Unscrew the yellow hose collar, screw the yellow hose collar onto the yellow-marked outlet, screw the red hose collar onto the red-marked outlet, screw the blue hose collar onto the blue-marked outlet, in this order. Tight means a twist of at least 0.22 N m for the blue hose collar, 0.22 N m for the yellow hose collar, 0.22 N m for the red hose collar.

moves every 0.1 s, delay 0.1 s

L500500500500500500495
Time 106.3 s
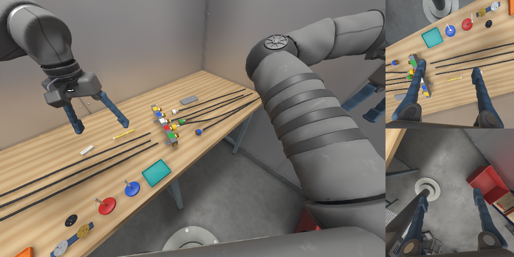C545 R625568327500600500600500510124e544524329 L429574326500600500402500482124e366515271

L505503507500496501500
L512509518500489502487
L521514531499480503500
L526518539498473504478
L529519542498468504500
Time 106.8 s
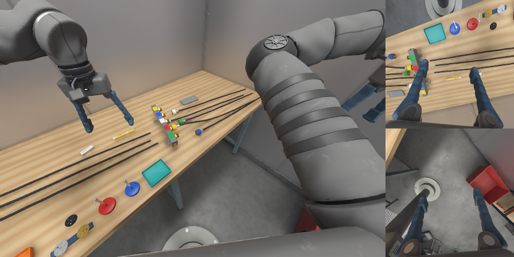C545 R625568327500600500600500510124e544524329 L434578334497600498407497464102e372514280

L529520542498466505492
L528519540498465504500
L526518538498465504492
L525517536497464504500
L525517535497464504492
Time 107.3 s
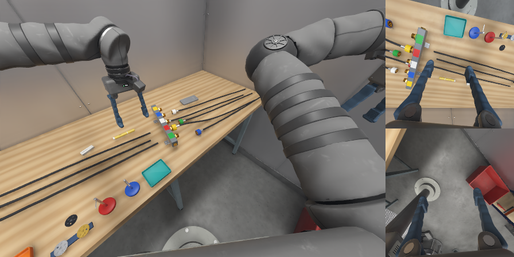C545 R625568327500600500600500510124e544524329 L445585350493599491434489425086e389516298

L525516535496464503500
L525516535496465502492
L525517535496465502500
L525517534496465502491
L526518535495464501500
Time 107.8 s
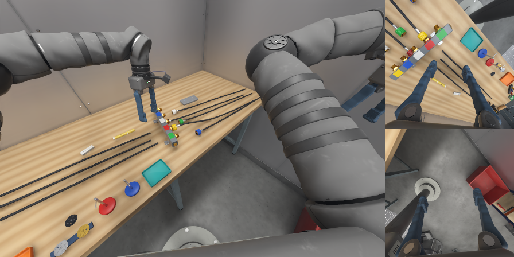C545 R625568327500600500600500510124e544524329 L455592364496598481479481404061e406522311

L527519535495464500492
L528522536495464500500
L529526537496465499493
L531533535496466499500
L531542533496468499500
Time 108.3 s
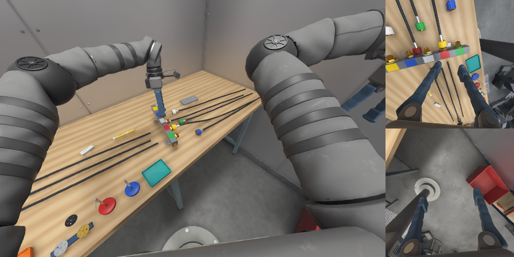C545 R625568327500600500600500510124e544524329 L465599377506597475523474406046e421531318

L527546523497475499500
L520545511499485499500
L512534503
hold
L502508500501499500500
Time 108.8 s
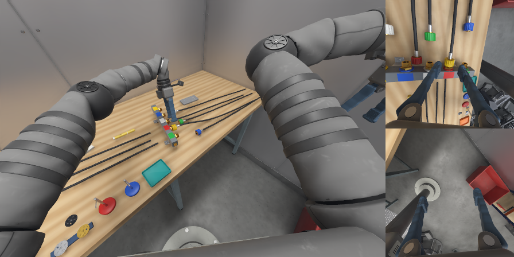C545 R625568327500600500600500510124e544524329 L474616383514595474546470417046e436546322

hold
hold
hold
hold
L501511498500500500497
L503523495
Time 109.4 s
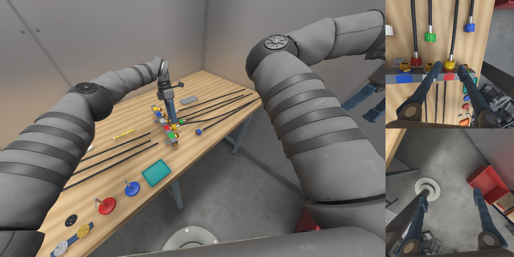C545 R625568327500600500600500510124e544524329 L475617383514596475547471417046e435547322

L504532493
L505533492
L504530493
L504525493
L503516496
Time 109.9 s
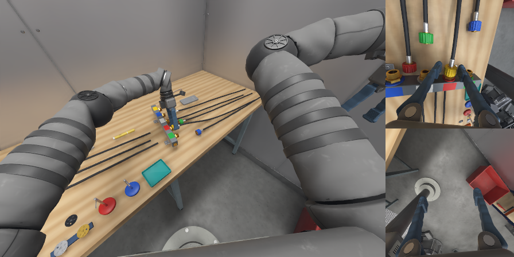C545 R625568327500600500600500510124e544524329 L476629380514596474547471417043e432553322

hold
hold
L500501500500500500460
L500501500500500500460
L500500500500500500460
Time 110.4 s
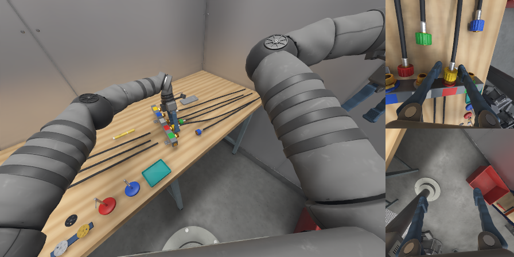C545 R625568327500600500600500510124e544524329 L477632380514596474547471417034e432554322

L500500500500500500466
L498500502501500500500
hold
hold
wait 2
L498500503508500504500
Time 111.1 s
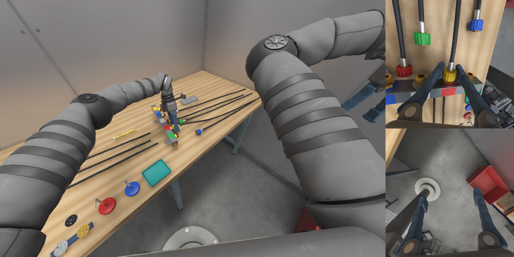C545 R625568327500600500600500510124e544524329 L477632379515595474547470417027e431554322

L498500503515500508500
L498500504520500511500
L498498504522500512500
L498497504523500513500
L498496504523500513500
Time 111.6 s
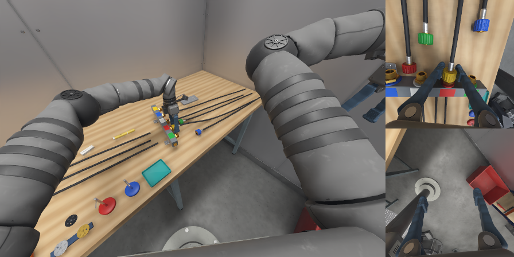C545 R625568327500600500600500510124e544524329 L477632380505599491549490413027e423550321

L498496504523500513500
L498496503522500512511
L499496502516500509500
L500496501
hold
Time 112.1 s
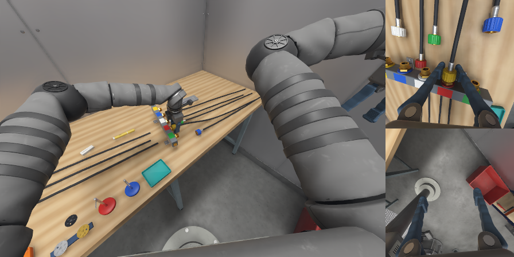C545 R625568327500600500600500510124e544524329 L476632381487597523547526416028e419544320

hold
hold
L499499500499500499500
L498494502493500496500
L497491504486500493500
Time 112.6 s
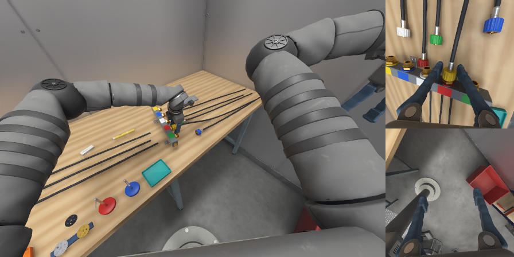C545 R625568327500600500600500510124e544524329 L476631381487596524547528416037e419543320

L497501505481500490500
L498512505481500489500
L497522506486500491500
L497529506
L503525496
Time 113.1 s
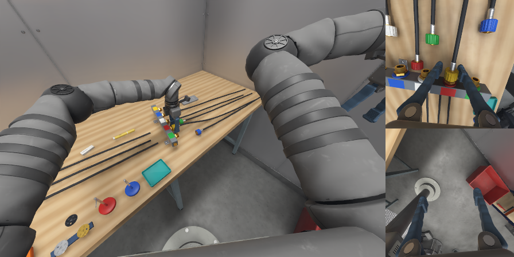C545 R625568327500600500600500510124e544524329 L476633382498600502549502413039e422548321

L508511486
L509491484
L505473490
L501460498
L501458499
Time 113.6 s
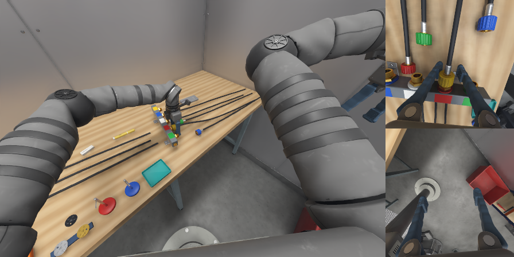C545 R625568327500600500600500510124e544524329 L477635379500600501549501413038e421549320

L499469501
L498485503
L496503506
L495517509
L496534508
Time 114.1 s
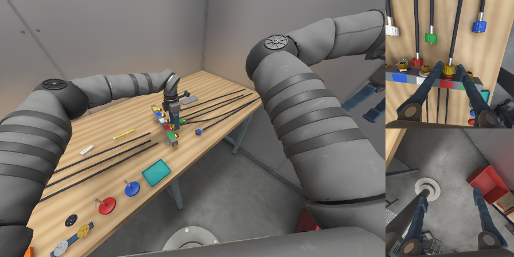C545 R625568327500600500600500510124e544524329 L476625380500600500549500413037e421544320

L497544506
L500539499
L506521489
L506495487
L504473493
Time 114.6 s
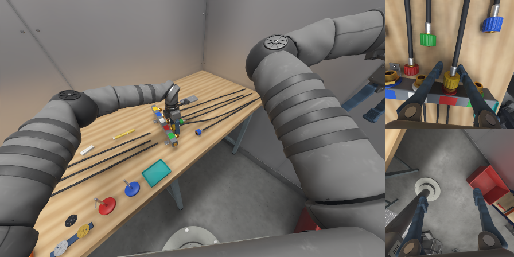C545 R625568327500600500600500510124e544524329 L476638380500600499549499413037e422551321

L502461497
L503460496
L501473500
L499491503
L496507506
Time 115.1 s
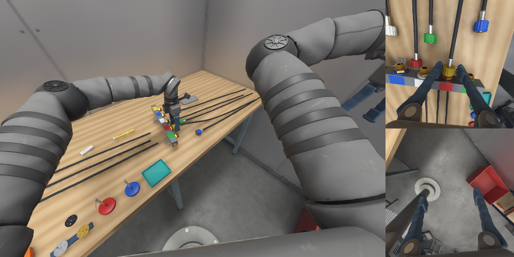C545 R625568327500600500600500510124e544524329 L477626379500600501549501413038e420544320

L495517509
L495530509
L496540507
L501535498
L506519488e494513499
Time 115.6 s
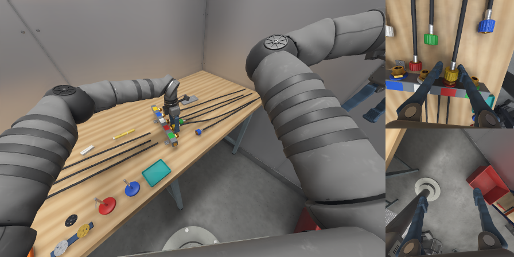C545 R625568327500600500600500510124e544524329 L476635382500600499549499413038e423551321

L507494487
L504473493
L502461497
L503459496
L500473500
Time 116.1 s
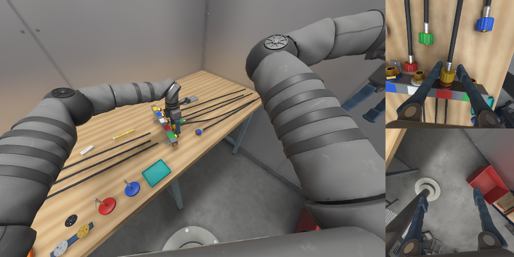C545 R625568327500600500600500510124e544524329 L477632379500600500549500413039e420548320

L498491503
L496506506
L495517509
L495529509
L496540507
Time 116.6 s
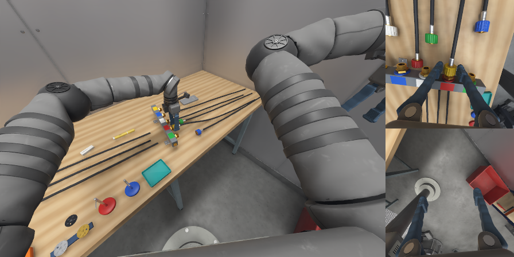C545 R625568327500600500600500510124e544524329 L476629381500600499549499413038e421547321

L501536499
L506520488
L507499487
L505482492
L501473499
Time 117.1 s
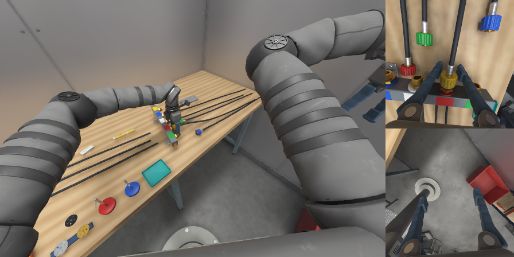C545 R625568327500600500600500510124e544524329 L477638379500600500549500413038e421551321

L500470501
L500477500
L501486499
hold
hold
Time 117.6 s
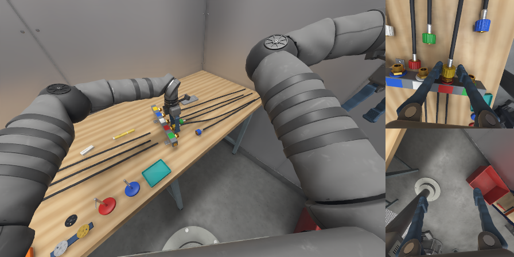C545 R625568327500600500600500510124e544524329 L477629380500600500549500413039e420546320

hold
hold
hold
L499499503
L497500507
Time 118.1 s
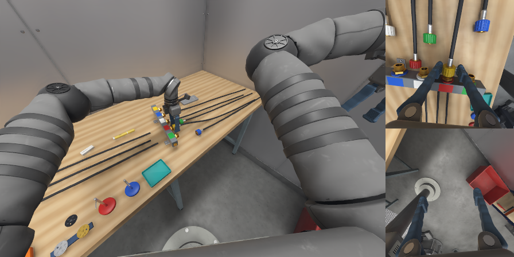C545 R625568327500600500600500510124e544524329 L477629380500600501549501413039e420546320

L496507509
L496516508
L497523507
L498524505
L502518497
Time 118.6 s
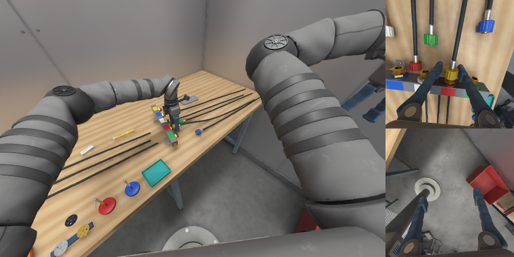C545 R625568327500600500600500510124e544524329 L476632382500600499549499413038e422549321

L506508489
L506492488
L504476493
L502466496
L503466496
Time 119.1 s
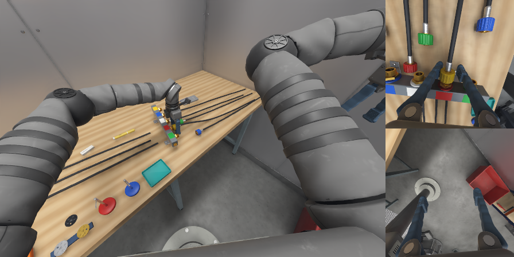C545 R625568327500600500600500510124e544524329 L477633379500600500549500413038e421547320

L501478499
L498494503
L496508507
L494517509
L496525508
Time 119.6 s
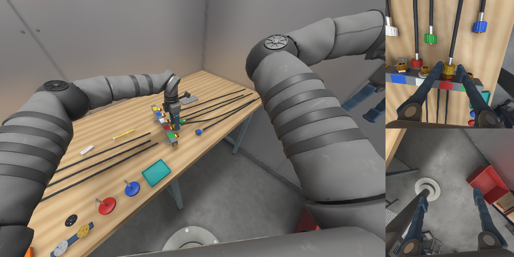C545 R625568327500600500600500510124e544524329 L477627380500600500549500413037e421545320

L497532506
L501528499
L506516489
L506499488
L504486492
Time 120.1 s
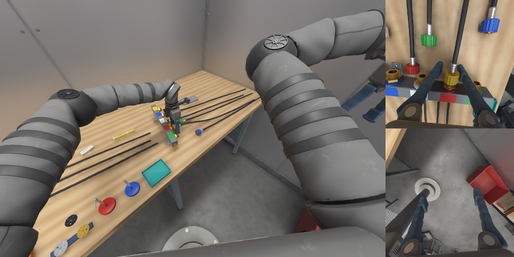C545 R625568327500600500600500510124e544524329 L477636381500600500549500413037e422551321

L501478499
L500476501
L497481505
L495490508
L495503509
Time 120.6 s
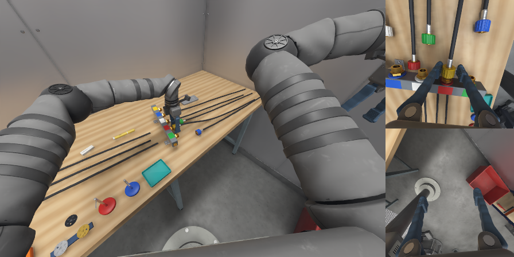C545 R625568327500600500600500510124e544524329 L477629380500600500549500413037e421546320

L496514507
L497522507
L498524505
L502518496
L506509488
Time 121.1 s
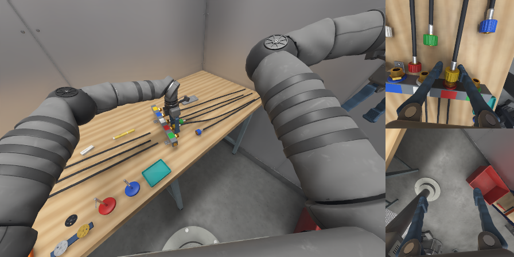C545 R625568327500600500600500510124e544524329 L476634382500600499549499413038e423550321

L506497487
L504487492
L501480499
L500480500
L499487502
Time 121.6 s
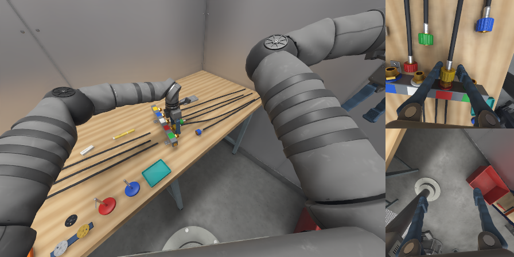C545 R625568327500600500600500510124e544524329 L477633379500600500549500413038e421547320

L498497504
L498502503
hold
hold
L500501501500500500463
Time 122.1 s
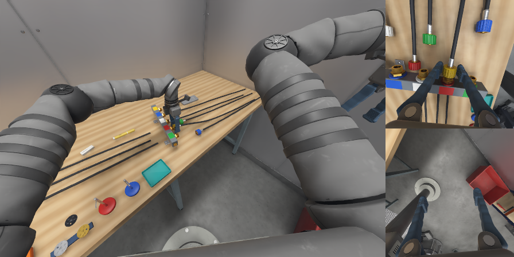C545 R625568327500600500600500510124e544524329 L477631380500600500549500413037e421547321

hold
L500500500
hold
hold
hold
L500499501501500501500
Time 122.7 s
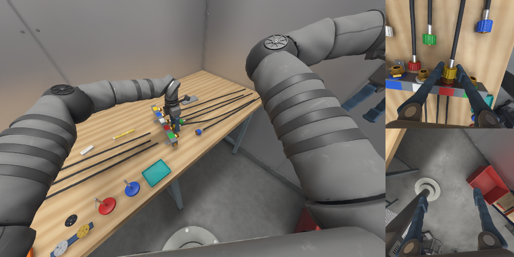C545 R625568327500600500600500510124e544524329 L477631380500600500549500413029e421547321

L499499502507500504500
L499499503513500507500
L499499503517500510500
L500498503518500510500
L503498504513500507500
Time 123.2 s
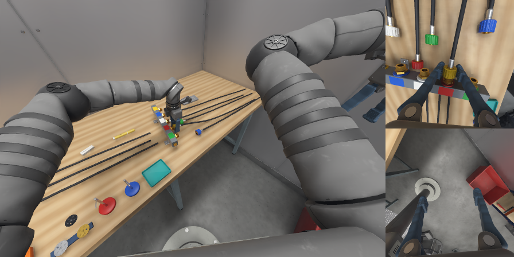C545 R625568327500600500600500510124e544524329 L476631381494599511549513414029e420545320

L505499504
hold
hold
L501500500
hold
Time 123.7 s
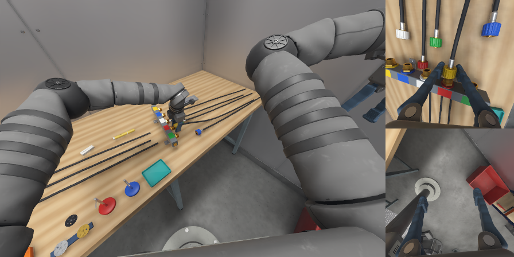C545 R625568327500600500600500510124e544524329 L478631382487597522548526416029e422543320

hold
L507492503
L511484508
L507474520
L497471531501500500500
L485477544504501501500
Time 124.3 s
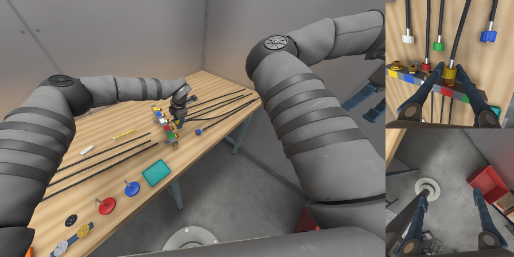C545 R625568327500600500600500510124e544524329 L480626386487597522548525416029e425541321

L477486553508501502500
L472493559512501504500
L470497561515500505500
L468498562516500506500
L468500561516501505500
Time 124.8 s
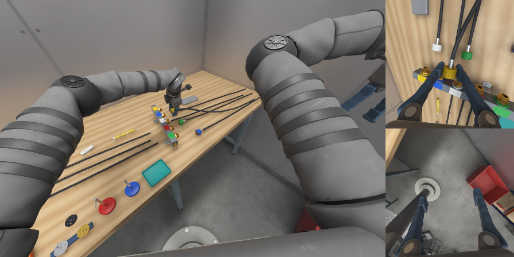C545 R625568327500600500600500510124e544524329 L469621410483592535546539420029e431543322

L468506558515501505500
L469515550513501504500
L475524532509500503500
L480528514
L484523501
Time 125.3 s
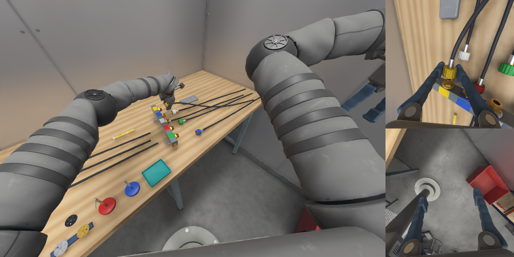C545 R625568327500600500600500510124e544524329 L459626427479585548543552426029e436551323

L486514496
L490507495
hold
hold
hold
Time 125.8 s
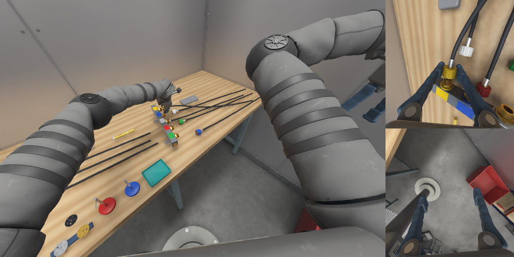C545 R625568327500600500600500510124e544524329 L454630426479584549543553427029e431554322

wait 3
L498500499
L496500499
L495500498
L495500498
L495500498
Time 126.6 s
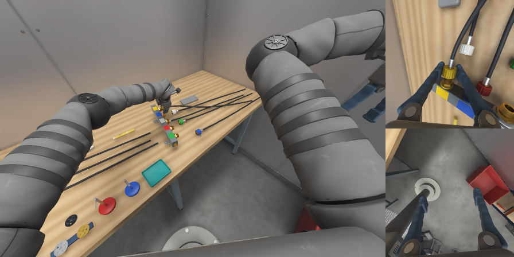C545 R625568327500600500600500510124e544524329 L453631426479584549543553427029e429554322

L495500498
L495500498
L494500499500499500500
L495500500
hold
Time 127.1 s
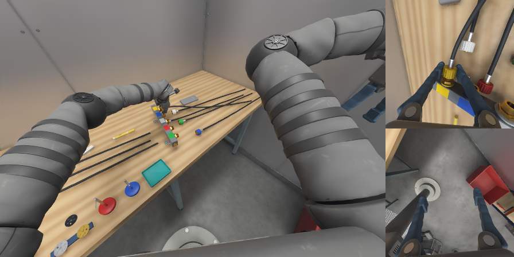C545 R625568327500600500600500510124e544524329 L452631425479585549543553427029e427553322

hold
L497500500496499498500
L498500499491499495500
L498501499488499493500
L499501499488499493512
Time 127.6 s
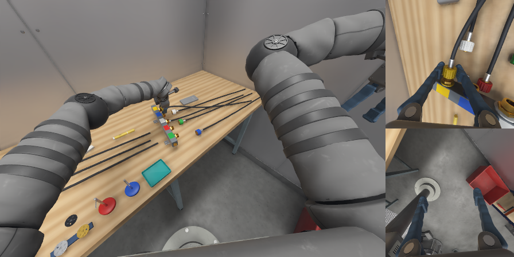C545 R625568327500600500600500510124e544524329 L452631424483589542545545423029e430554322

L499501499491499495500
L499500499
hold
L501500500500500500500
hold
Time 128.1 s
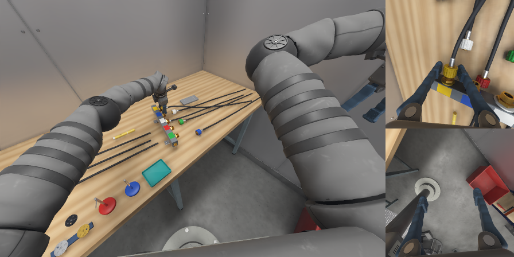C545 R625568327500600500600500510124e544524329 L452631424486593535547537420041e436556322

R500500500 L501500501501500501500
L506498503504500506500
L511496505508499511496
L513495502511499512500
L510496497511499510500
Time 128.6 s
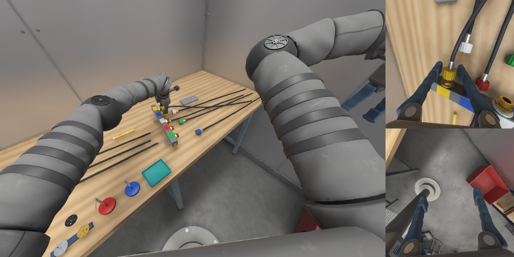C545 R625568327500600500600500510124e544524329 L454630425480589540544545422041e437556323

L504504498510500507500
L499513503509500505500
L497521506506500504500
L495523509
L493513513
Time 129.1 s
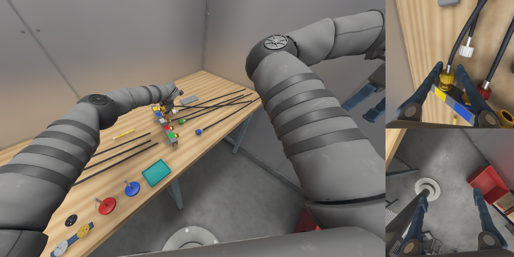C545 R625568327500600500600500510124e544524329 L454634427471581552539559430037e436556322

L493500514
L497485505
L504475493
L507470485
L507468486
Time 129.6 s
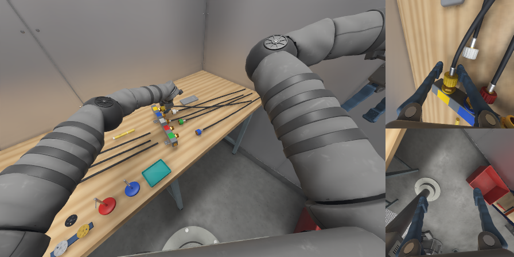C545 R625568327500600500600500510124e544524329 L454630427471581551539559430038e436554322

L505481489
L503494494
R500500500 L501509498
L499519501
L496527506
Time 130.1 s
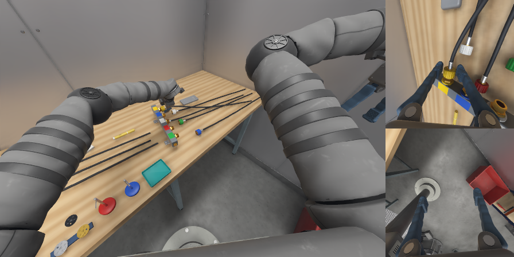C545 R625568327500600500600500510124e544524329 L456628424471581551539559430037e433551322

L493531512
L491523516
L491506517
L497487507
L503476494
